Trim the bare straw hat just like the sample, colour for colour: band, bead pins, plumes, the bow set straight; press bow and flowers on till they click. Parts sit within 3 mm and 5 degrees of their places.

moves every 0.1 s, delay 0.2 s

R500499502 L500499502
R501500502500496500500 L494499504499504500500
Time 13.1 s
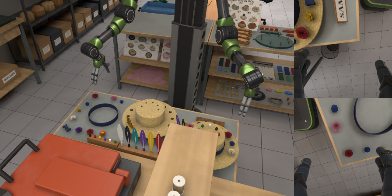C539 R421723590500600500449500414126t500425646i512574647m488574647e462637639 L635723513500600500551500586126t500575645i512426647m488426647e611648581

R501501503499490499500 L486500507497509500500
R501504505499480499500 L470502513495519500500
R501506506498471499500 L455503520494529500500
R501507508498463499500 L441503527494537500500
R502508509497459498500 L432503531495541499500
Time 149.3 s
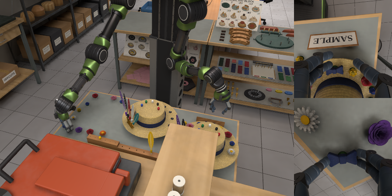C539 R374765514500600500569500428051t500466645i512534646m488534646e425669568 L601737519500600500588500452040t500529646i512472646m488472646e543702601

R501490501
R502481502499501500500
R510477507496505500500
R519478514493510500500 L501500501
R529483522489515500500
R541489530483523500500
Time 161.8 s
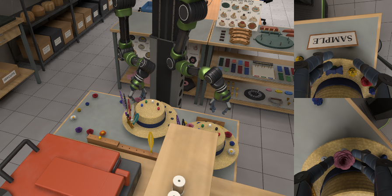C539 R482744554499600500587500549032t500475645i512524647m488524646e459705638 L601737519500600500588500452040t500529646i512472646m488472646e544702600

hold
hold
R500507501
R500514502
R500518502
R500517502
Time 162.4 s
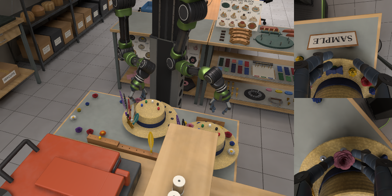C539 R482745554500600500587500549032t500475645i512524647m488524646e459705639 L601737519500600500588500452040t500529646i512472646m488472646e544702600

R500513502
R500509501
R500506501
R500504501
R500504501
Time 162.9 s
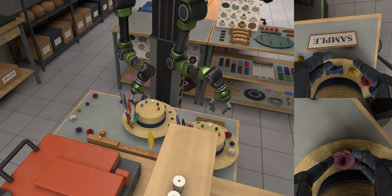C539 R482751554500600500587500549032t500475645i512524647m488524646e458705639 L601737519500600500588500452040t500529646i512472646m488472646e544702600

R500503501501500500500
hold
hold
R500503502500500500500
hold
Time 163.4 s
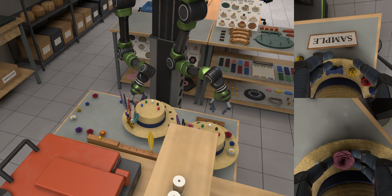C539 R482751554500600500587500549032t500475645i512524646m488524646e459705639 L601737519500600500588500452040t500529646i512472646m488472646e544702600

hold
R500502502t500508498i500494498m500494499
R500501502t500501500i500500501m500500501
R499500502t500499500i500502500m500502500
R499497501i500501500m500501500
R499489501t500499500i500501500m500501500
R498479503
R486476512499500499500
R471481523497500498500m500500499
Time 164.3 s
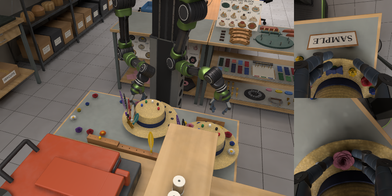C539 R482750554500600500587500549037t500472645i512526646m488526646e459705639 L601737519500600500588500452040t500529646i512472646m488472646e544702600

R453495537495500497500i500502500
R443507546494500497500m500501500
R439516550494500497500t500499500
R442518548494500497500m500501501
R456519537495500498500
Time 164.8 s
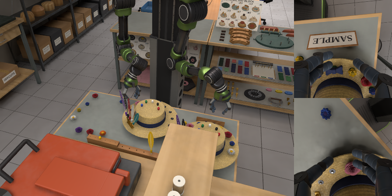C539 R467746566504600495587499550038t500472645i512527647m488527646e453700662 L601737519500600500588500452040t500529646i512472646m488472646e544702600

R473519524496500499500m500501500
R487514511
hold
hold
hold
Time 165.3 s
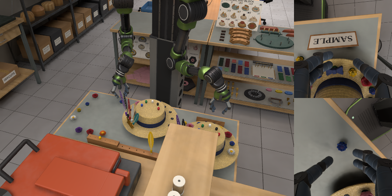C539 R452753578507599489587500550039t500471645i512528647m488528646e460694678 L601737520500600500588500452040t500529646i512472646m488472646e544702600

hold
R500507500
R500514499500501501500
R500522499
R501524499t500503500i500496500m500496500
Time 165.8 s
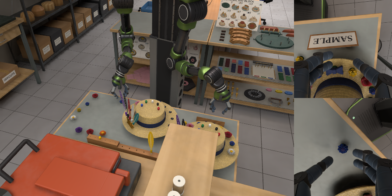C539 R452755578506599489587500550040t500471645i512528647m488528646e460694678 L601737519500600500588500452040t500529646i512472646m488472646e544702600

R500524500500500500500t500504500i500495500
R500520500i500495500m500496500
R500514501t500504500i500495500m500496500
Rt500504500i500495500m500496500
Ri500495500m500496500
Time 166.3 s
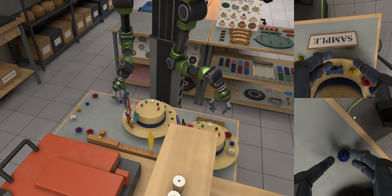C539 R452764577506599490587500549031t500475645i512522647m488524646e459695677 L601737519500600500588500452040t500529646i512472646m488472646e544702600

Rt500504500i500495500m500496500
Rt500504500i500495500m500496500
Rt500499501i500499500m500496501
Rt500498500m500496500
Rm500495500
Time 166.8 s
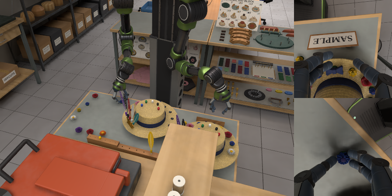C539 R452765577506599489587500549022t500479645i512518647m488518647e459695677 L601737519500600500588500452040t500529646i512472646m488472646e544702600

Rm500494500
Rt500503499i500497499m500498499
R500495500t500508498i500494498m500497498
R500486500t500509498i500494498m500496498
R507476498500498501500t500508498m500495498
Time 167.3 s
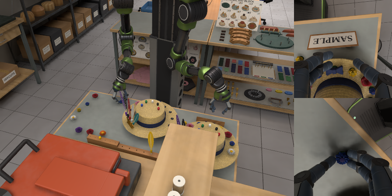C539 R452765577506599489587500549021t500478645i512516646m488515647e459695677 L601737519500600500588500452040t500529646i512472646m488472646e544702600

R519467493500494502500t500509497i500493497m500493497
R537465487501488503500t500510497i500491497m500492497
R555467480502482504500t500511496m500491497
R568471476503478504500t500512496i500490497m500490497
R574474473503475503500t500514495i500489496m500489496
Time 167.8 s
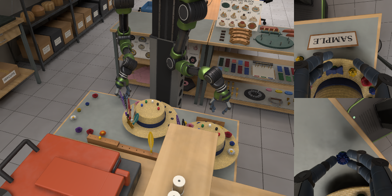C539 R461753574503599490581503558019t500480645i512516646m488515646e451696672 L601737520500600500588500452040t500529646i512472646m488472646e544702600

R573475471502475500500i500488496m500488496
R570478470501475496500
R557485473500479494500
R540496480499485494500
R522504489499492495500
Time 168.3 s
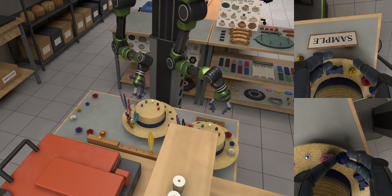C539 R490743562506600494557502582018t500480645i512516646m488515646e450703651 L601737519500600500588500452040t500529646i512472646m488472646e544702600

hold
Rt500509497i500492497m500492497
hold
R500500500
hold
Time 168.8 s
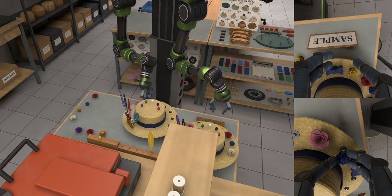C539 R496744560510599494551500586019t500480645i512516646m488515646e451704648 L601737519500600500588500452040t500529646i512472646m488472646e544702600

R501501500
R501507501500499500500
R501514501
R501518502
R501517501
R500513501
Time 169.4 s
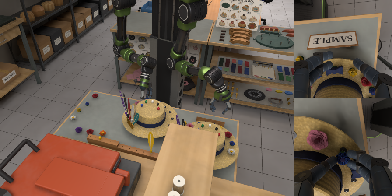C539 R496748559511599494550500586019t500480645i512516646m488515646e451704649 L601737519500600500588500452040t500529646i512472646m488472646e544702600

R500509501
R500506501
R500505501
Rt500511496i500491497m500491497
Rt500513495i500490496m500490496
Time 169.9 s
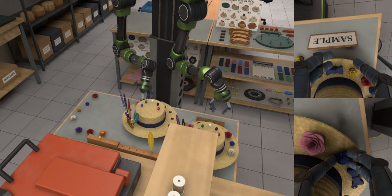C539 R496751560511599494550500586019t500480645i512516646m488515646e451703649 L601737519500600500588500452040t500529646i512472646m488472646e544702600

Rt500514495i500488496m500489496
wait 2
R500502500t500507498i500494498m500494498 L506492500500499499500
R500501500t500500499i500499500m500499500 L514482500499497498500
R500500500t500498500i500501500m500501500 L527466499498495497500
R500497500t500499500 L537453498497493496500
R500489500t500499500i500502500m500502500 L546443498496491495500
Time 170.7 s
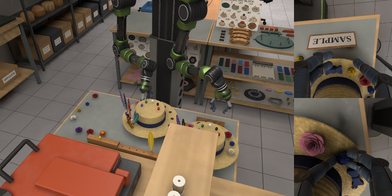C539 R496751560511599494550500586020t500479644i512516646m488515646e451704649 L604734519501600499589499454040t500529646i512472646m488472646e544702598

R497480500t500498500i500503500m500503500 L550438498496490495500
R481475497501502501500t500487501i500515500m500517500 L552435499496490494500
R461476493502504501500t500487501i500517500m500517500 L552434499496490494500
R441484489503506502500t500491501i500513500 L552434499496490494500
R428492487503507502500i500506500m500506500 L552434499496489495500
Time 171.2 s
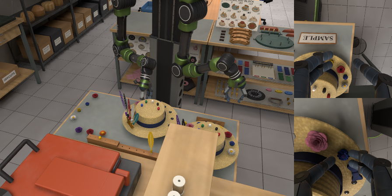C539 R494746559510599494551500586036t500471645i512525646m488525647e452703650 L623710518508599494593490466040t500529646i512472646m488472646e556706578

R421499486503508503500t500499500 L553434499496489495500
R418502485503509503500 L552435499495490495500
R418503485502511503500 L550437499495490495500
R418504485502512503500 L546441499495491495500
R417506485501512503500 L537452500496493496500
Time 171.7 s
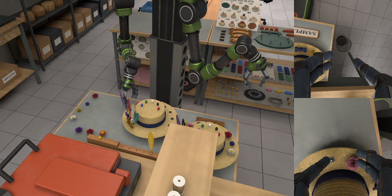C539 R464743553508600498560497580052t500465645i512534646m488534647e460704652 L645684517516598489596482481040t500529646i512472646m488472646e582700557

R417506485501513503500 L527465501497495497500
R417507485501513503500 L514479501
R417508485501514503500 L506490501
R417508485501514503500
R417508485500515503500
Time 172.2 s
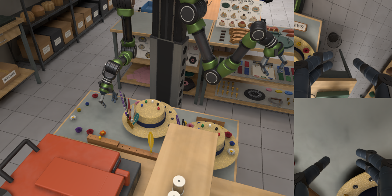C539 R430745547505600499573497568052t500465645i512534646m488534647e464705638 L658667517521597486597477490040t500529646i512472646m488472646e596693550

R417508484500515503500
R418508485500514503500
R421507485500514503500
R428508487500513503500
R446510490500510503500
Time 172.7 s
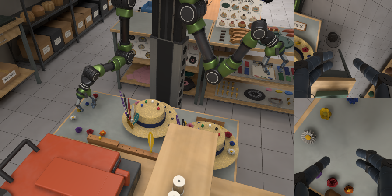C539 R396749540503600500586498552052t500465645i512534646m488534647e454704620 L658667516522597486597477490040t500529646i512472646m488472646e596693550

R466513494
R484511497
R494506500500501501500
L500499502
hold
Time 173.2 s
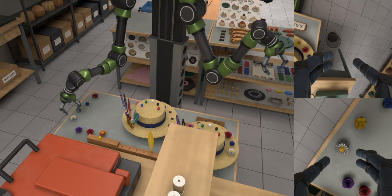C539 R379754536500600500591500542052t500465645i512534646m488534647e447702613 L658667516522597486597477490040t500529646i512472646m488472646e596693550

hold
hold
hold
R499507502
R499514503
R499522503
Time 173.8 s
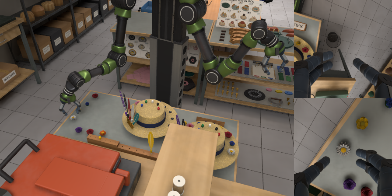C539 R378754536500600500591500542052t500465645i512534646m488534647e447702613 L658667516522597486597477490040t500529646i512472646m488472646e596693550

R500524502t500504500i500496500m500496500
R500524502t500505500m500495500
R500521502t500505500i500496500m500495500
R500514501t500505500i500496500m500495500
Rt500505500i500496500m500495500
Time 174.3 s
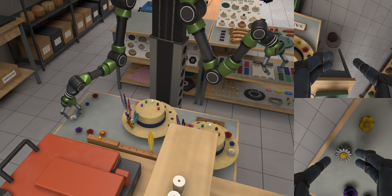C539 R378763537500600500591500542045t500469645i512531646m488531647e447702613 L658667516522597486597477490040t500529646i512472646m488472646e596693550

Rt500505500i500496500m500495500
Rt500505500i500496500m500495500
Rt500505500i500496500m500495500
Rt500501500i500496500m500499500
Rt500503499i500498500m500497499
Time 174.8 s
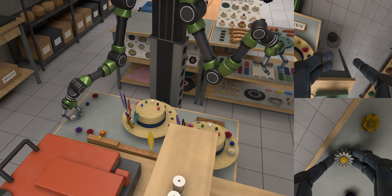C539 R378765537500600500591500542033t500475646i512526646m488524647e447702613 L658667516522597486597477490040t500529646i512472646m488472646e596693550

Rt500510497i500494499m500493498
Rt500516494i500490497m500488496
Rt500517494i500488496m500487496
R499494502i500487496m500486496
R499485502
R502470501499501500500
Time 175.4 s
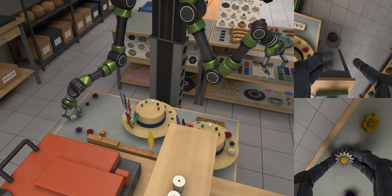C539 R378765537500600500591500542030t500478645i512525646m488524647e447702613 L658667516522597486597477490040t500529646i512472646m488472646e596693550

R508455499497502499500
R517442496495504499500
R526432494493506499500
R532426493491508498500
R535423492490509498500
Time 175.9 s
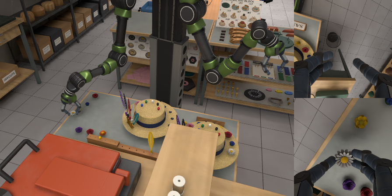C539 R381750536500600496592501539030t500478645i512525646m488523647e449703615 L658667516522597486597477490040t500529646i512472646m488472646e596693550

R539424491490508498500
R544428490491506498500
R552435488492502499500
R561444486494498501500
R570456484496493503500
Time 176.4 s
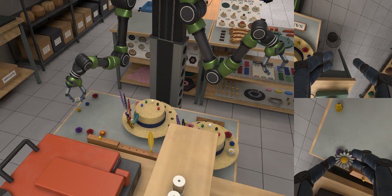C539 R397719532500598483596505529030t500478645i512525646m488523647e452703614 L658667516522597486597477490040t500529646i512472646m488472646e596693550

R577468483498490505500
R581477482499487506500
R583483482500485506500
R584486481500484506500
R584487481501484507500
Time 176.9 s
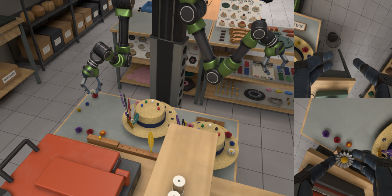C539 R427703524496597478591512539030t500478645i512525646m488523647e459703611 L658667516522597486597477490040t500529646i512472646m488472646e596693550

R584488481501484507500
R584487482501484507500
R584488482501484507500
R583487482501484507500
R583491482502485506500
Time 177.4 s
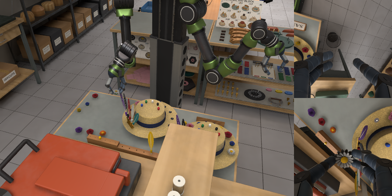C539 R461698516491597478578521558030t500478645i512525646m488523647e468701604 L658667516522597486597477490040t500529646i512472646m488472646e596693550

R583496484503487505500
R581509486504492502500
R577525489505498499500
R569542492505506496500
R558556496506513493500t500514496i500487496
